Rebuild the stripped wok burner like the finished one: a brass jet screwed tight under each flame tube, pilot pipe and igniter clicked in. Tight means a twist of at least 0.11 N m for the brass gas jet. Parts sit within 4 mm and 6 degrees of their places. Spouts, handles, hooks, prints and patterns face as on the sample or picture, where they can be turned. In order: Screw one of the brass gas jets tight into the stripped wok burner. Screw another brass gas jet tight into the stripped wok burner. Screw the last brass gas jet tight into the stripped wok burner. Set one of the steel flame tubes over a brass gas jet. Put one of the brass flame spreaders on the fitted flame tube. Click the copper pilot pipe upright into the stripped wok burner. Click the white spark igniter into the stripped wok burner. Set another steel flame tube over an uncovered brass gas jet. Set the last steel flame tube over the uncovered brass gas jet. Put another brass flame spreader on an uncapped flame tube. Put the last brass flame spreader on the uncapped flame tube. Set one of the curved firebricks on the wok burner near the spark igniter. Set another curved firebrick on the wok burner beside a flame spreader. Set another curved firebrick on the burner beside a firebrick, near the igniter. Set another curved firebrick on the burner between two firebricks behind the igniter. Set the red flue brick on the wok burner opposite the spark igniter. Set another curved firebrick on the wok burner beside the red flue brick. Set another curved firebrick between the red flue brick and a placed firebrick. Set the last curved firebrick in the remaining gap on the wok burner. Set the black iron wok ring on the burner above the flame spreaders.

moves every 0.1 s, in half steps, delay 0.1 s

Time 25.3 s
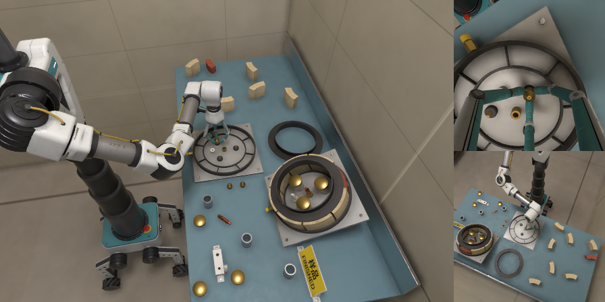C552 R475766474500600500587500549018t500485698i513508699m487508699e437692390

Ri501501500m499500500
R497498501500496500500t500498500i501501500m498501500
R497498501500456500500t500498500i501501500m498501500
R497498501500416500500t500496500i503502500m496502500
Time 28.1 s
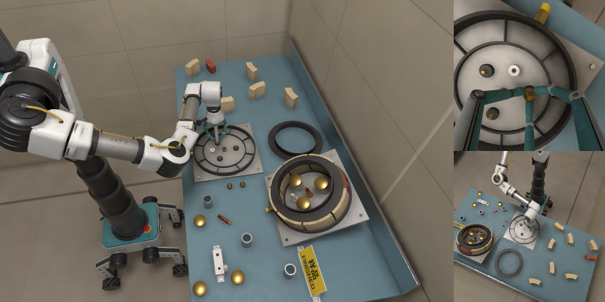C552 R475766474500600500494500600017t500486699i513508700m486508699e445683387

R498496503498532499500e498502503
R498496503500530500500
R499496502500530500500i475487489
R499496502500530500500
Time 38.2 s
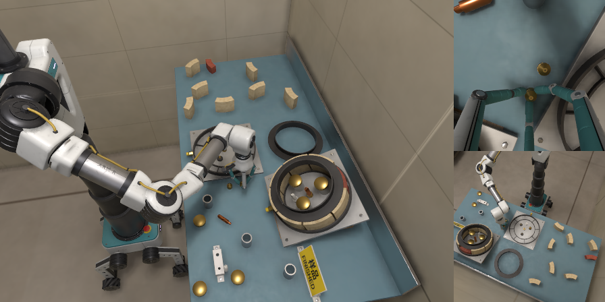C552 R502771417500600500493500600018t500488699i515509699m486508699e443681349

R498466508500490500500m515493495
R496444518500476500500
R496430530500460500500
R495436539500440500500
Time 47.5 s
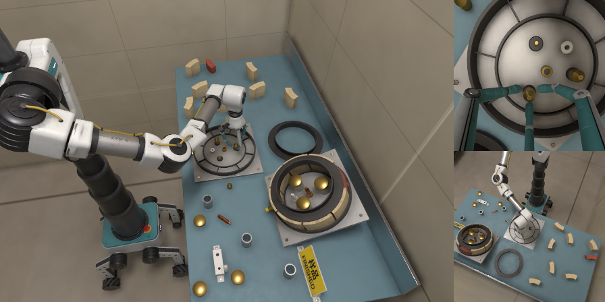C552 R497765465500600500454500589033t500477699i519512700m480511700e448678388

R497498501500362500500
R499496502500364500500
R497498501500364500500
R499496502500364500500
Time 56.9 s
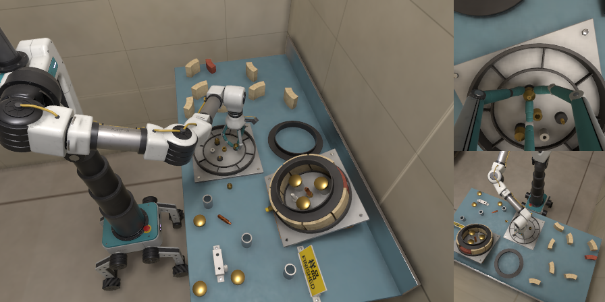C552 R497765465500600500424500435018t500485699i513508700m487508699e452669388

R497498501500632500500e492518502
R497498501500634500500t500513496i484490494m515492494
R497498501500634500500t500514496i482489493m517491494
R497498501500634500500t500516495i480488492m519489492
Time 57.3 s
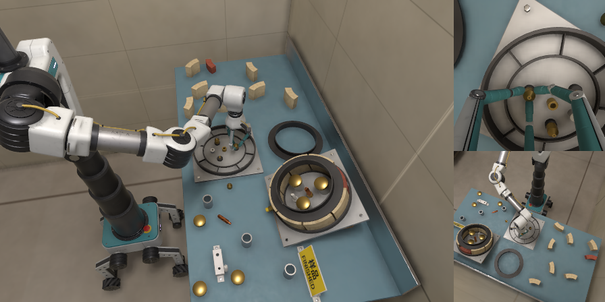C552 R497765465500600500400500507018t500485699i513508700m487508699e450673388

R497498501500634500500i481488492
R497498501500634500500
R497498501498634499500t500515495
R497498501498634499500e485522509
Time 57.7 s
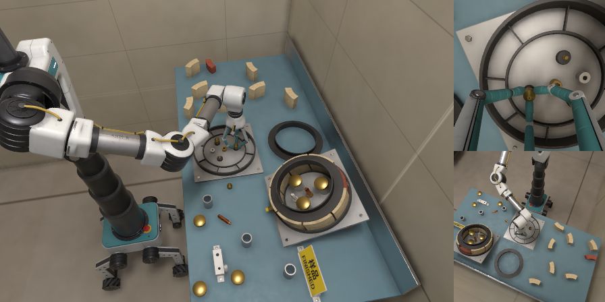C552 R497765465500600500429500570018t500485699i513508699m487508699e448677388

R497498501500634500500
R497498501500634500500
R497498501500634500500
R497498501500634500500
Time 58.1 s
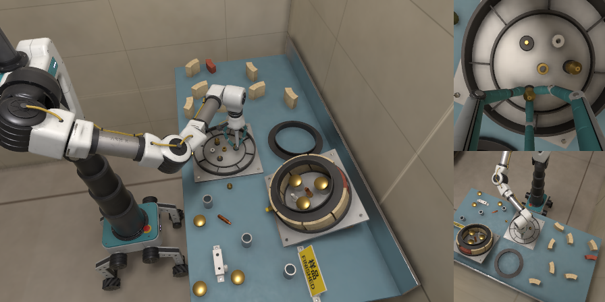C552 R497765465500600500501500600018t500485699i513508699m487508699e446681389

R497498501500634500500e482526517
R497498501498634499500
R497498501498634499500
R497498501498634499500
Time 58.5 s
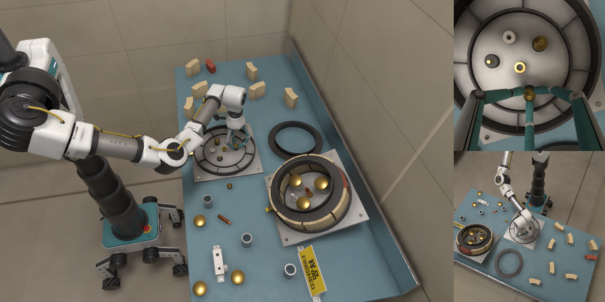C552 R497765465500600500579500561018t500485699i513508699m487508699e441687392

R497498501500634500500e476524520
R497498501500634500500
R497498501500634500500
R497498501498634499500
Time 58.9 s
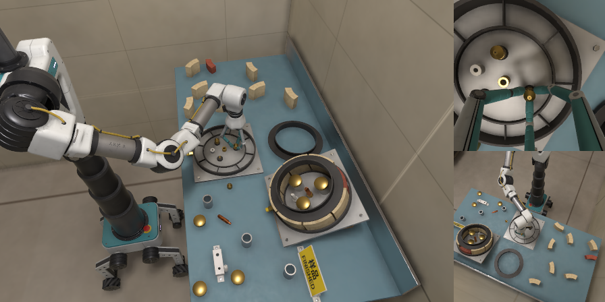C552 R497765465500600500600500496018t500485699i513507700m487508699e437691395

R497498501498634499500e473520528
R497498501498634499500
R497500501498632499500
R497500501500632500500
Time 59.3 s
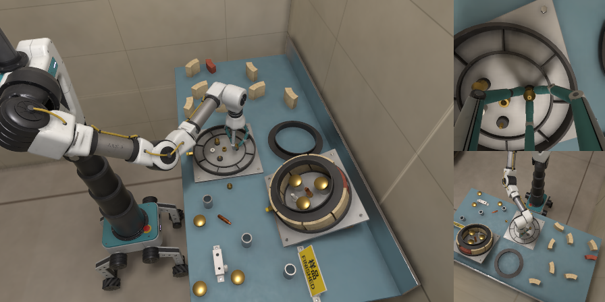C552 R497765465500600500566500425018t500485699i513507700m487508699e432695400

R497500501500610500500t500508498i490494497m510494497
R497498501498570499500t500501500i500500501m501500500
R497498501t500499500i500501500m499500500
R497500501498508499500t500498500i500501500m498500500
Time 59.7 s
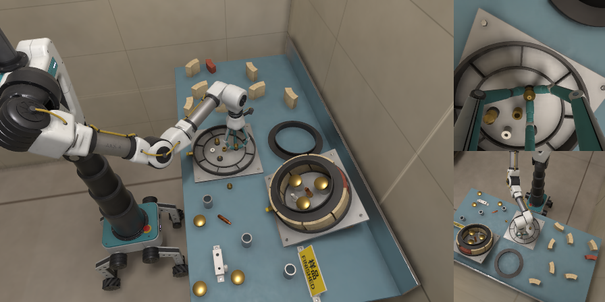C552 R497765465500600500504500400020t500484700i515507700m487509699e427698406

R497500501500480500500t500498499i501502499m498500499e511494490
R497500501500444500500t500498500m497500500
R497498501500414500500t500495500i505504499m495502500
R499496502500398500500i504503500
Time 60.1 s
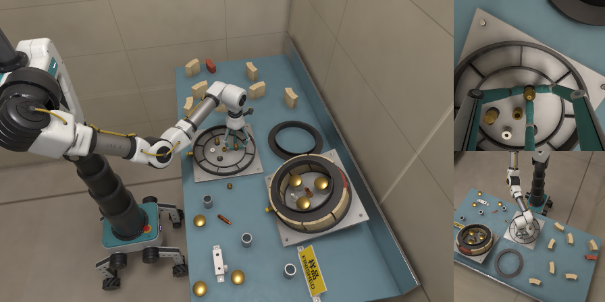C552 R497766465500600500521500402025t500481699i517509700m484510699e429697403

R499496502500392500500t500497500e528480473
R497496501500390500500
R498498499502392501500
R497498501502392501500
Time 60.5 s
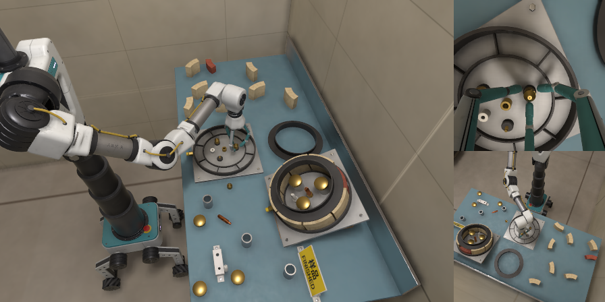C552 R497766465500600499570499429033t500477699i520511700m481511699e433695399

R499498502500412500500t500504500i495498500m504498500
R498496503500446500500
Rt500504500i495497500m504498500
R497498501500492500500t500504500i495497500m504497500
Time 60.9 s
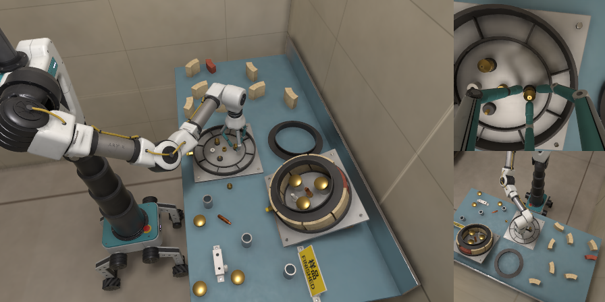C552 R497766465500600500597500476025t500481699i516510700m484510699e436692396

R497498501500496500500t500504500i496497500
Rt500504500i499499499m504498500
Rt500502499i496497498m503498499
Rt500507497i488493495m510494496
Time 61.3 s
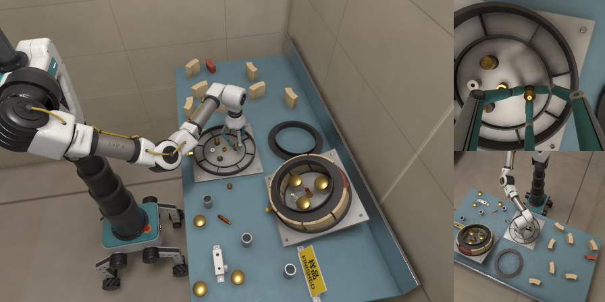C552 R497766465500600500598500478019t500485699i514508699m487508699e436692396

Rt500510496i484491494m514492494
hold
R497496501500502500500t500510497i483491494m514492494
R497496501500510500500t500511497i482490494m516491494
R497496501500520500500i482490493
R497498501500528500500t500512496
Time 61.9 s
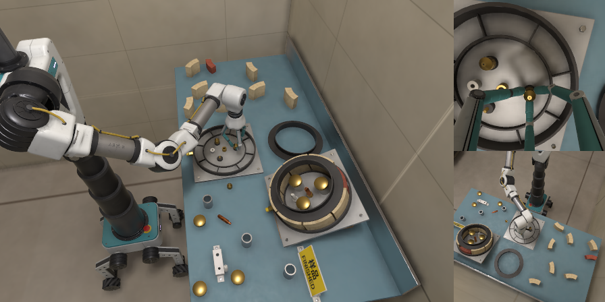C552 R497766465500600500596500473018t500485699i514508700m488508699e436692396

R497498501500530500500m515490494
R497498501500530500500i481491493e500500504
R497496501500530500500t500514495i478491491m517487492
R499496502500532500500t500515494i475490490m519486491
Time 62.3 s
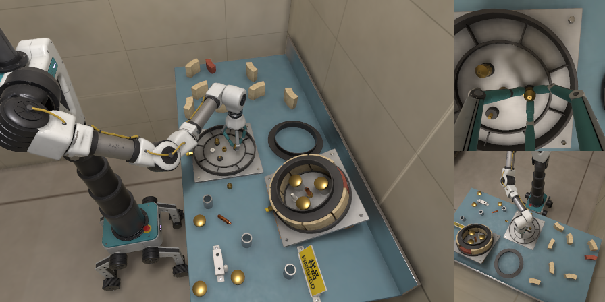C552 R497766465500600500590500457018t500485699i515507699m488509699e435693397

R499498502498532499500t500517494i472489489m521484490
R497496501498532499500
R497496501498530499500
R497496501500530500500i473490489m520484490
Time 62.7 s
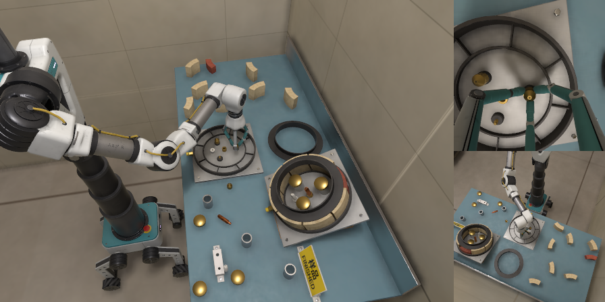C552 R497766465500600500580500441017t500485698i515507699m489509699e434694398

R499498502500530500500
R497498501500524500500
R497496501500518500500i472491489m520483490
R499496502500514500500
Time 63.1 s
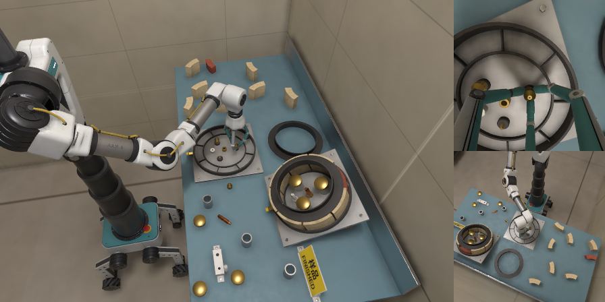C552 R497766465500600500571500429017t500485698i515506699m489509699e433695399

R499496502500512500500i471493489m518481490
R499496502500512500500
R497498501500498500500
Ri470494489m518480490
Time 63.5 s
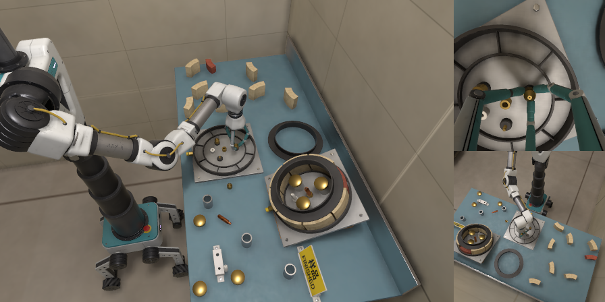C552 R497766465500600500567500426018t500485698i515506699m489510699e432695400

hold
Ri469495488m517479490
hold
R497496501500498500500t500510497i483496495m510489495
R497496501500496500500t500501500i498499500m501499500
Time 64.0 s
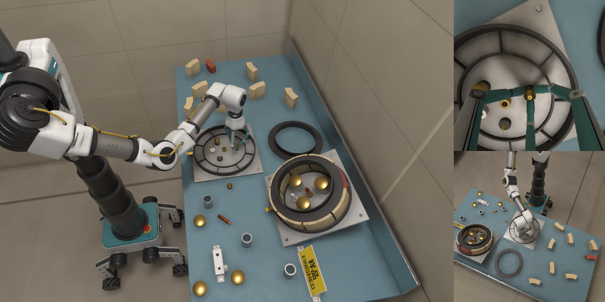C552 R497766465500600500570500428018t500485698i515506699m489509699e432695399

R497494501500494500500t500499500i501500500m499500500
Rt500498500i501501500m499501500
Rt500498500i501501500m498501500
Rt500498500i501502500m498501500
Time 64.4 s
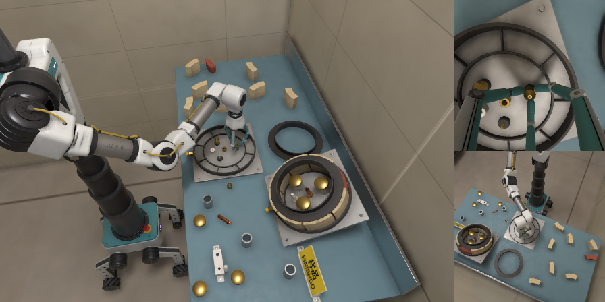C552 R497765465500600500572500430023t500482699i518507700m487511699e433695399

Rt500495500i504504499m494502500
Ri503504499m494501500
hold
Ri500502500m497500500
R497486501500492500500t500499500
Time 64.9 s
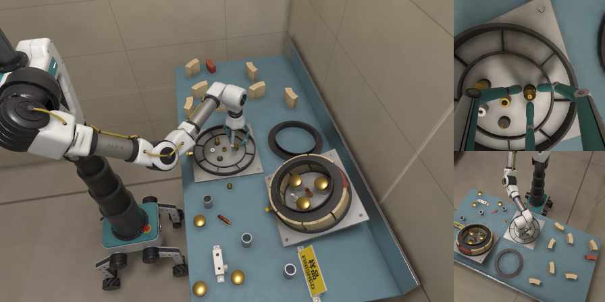C552 R497765465500600500571501430033t500477699i521511699m481512699e433695399

R497470498500484500500
R497456486498464499500
R493452473498446499500t500498500i502501500m498501500
R491462457500428500500
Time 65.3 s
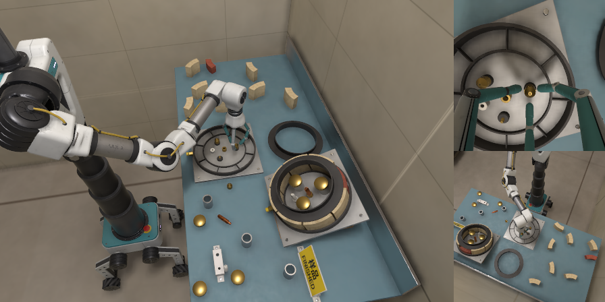C552 R497761464500600500578500437034t500477699i521512699m480512699e434694398

R488474446500416500500e521494424
R489488437500410500500
R488494432500410500500
R488496432499410502500
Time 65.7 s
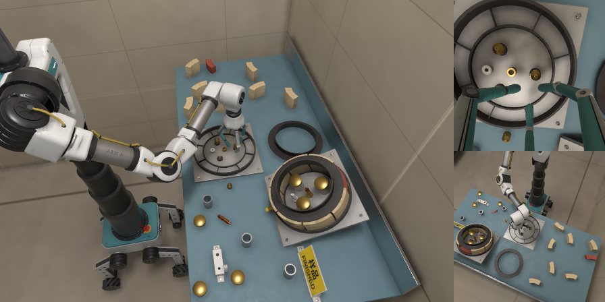C552 R495757454501600500599499486038t500475699i522513699m478513699e437694381

R486496431499410502500
R487498433499408502500
R486498431499408502500
R488498432500408500500
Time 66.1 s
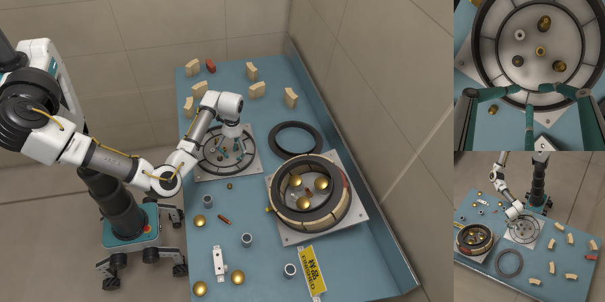C552 R493756442500600500592500539038t500475699i522513699m478513699e438692367

R488498432500408500500e507472415
R485498432499408502500
R486498431499410502500
R487498433499410502500
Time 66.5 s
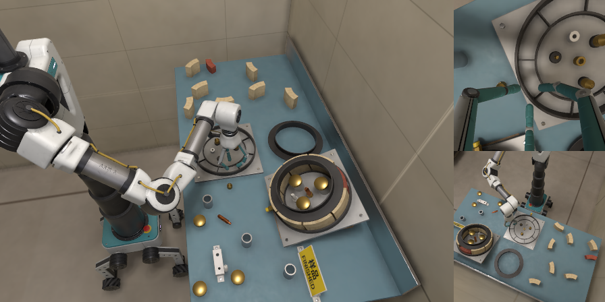C552 R491757431501600500563500578038t500475699i522513699m478513699e439689356

R488502436500410500500
R489514444500414500500
R490530454499420502500
R493540470499438502500
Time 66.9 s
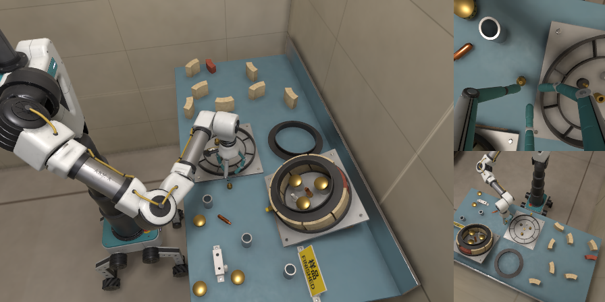C552 R489757420501600500514500599038t500475699i522513699m478513699e438684343

R495540485499458502500
R497528493500478500500
hold
hold
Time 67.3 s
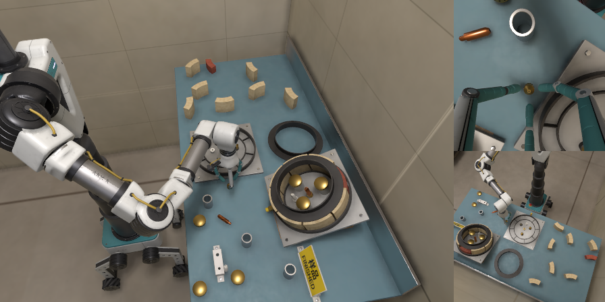C552 R489765415500600499484501599038t500475699i522513699m478513699e437684340

hold
R499508502
R499518502t500501500i498499500m502499500
R496526502t500503500i496498500m503498500
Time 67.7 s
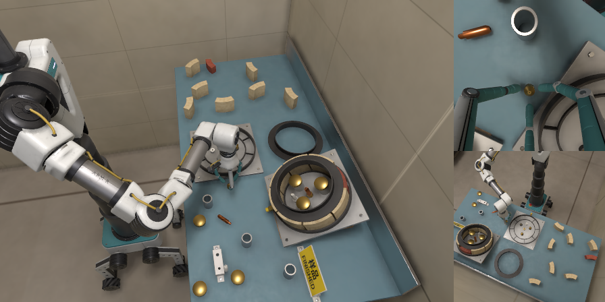C552 R489766415500600500484500599038t500475699i522513699m478513699e437684340

R497526501
R497520501t500503500i496498500m503498500
R499512502501500498500t500503500i496498500m503498500
Rt500503500i496498500m503498500
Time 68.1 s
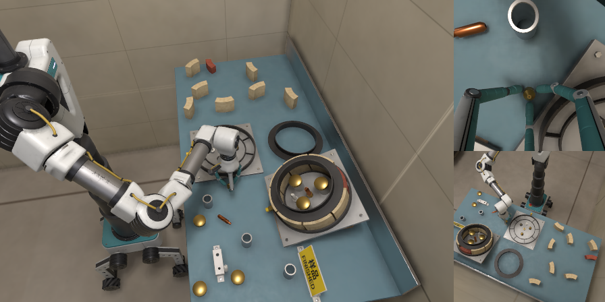C552 R489770415500600500484500599028t500479699i517510699m482511699e436686341

Rt500503500i496498500m503498500
Rt500503500i496498500m503498500
Rt500503500i496498500m503498500
Rt500503500i500499500m504498500
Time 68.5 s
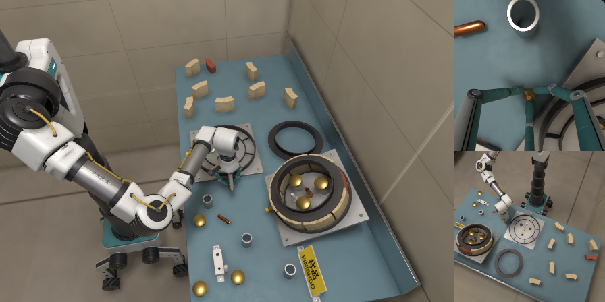C552 R489771415500600500484500599022t500482699i514508700m485509699e436686341

Rt500501500i496497499m503498499
R496490502500496500500t500506498i490494496m509495496
R496476502500492500500t500507497i488493495m510494496
R495454511500480500500
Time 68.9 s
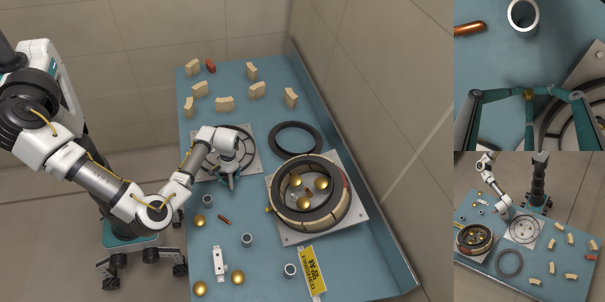C552 R489770415500600500482500598019t500483699i513507699m486508699e436686341

R493434524500464500500t500507498i490494496
R489434533500444500500t500508498m510495496
R488450535500428500500t500509498i488493496m512494496
R489468533500416500500t500510497i487492495m514493495
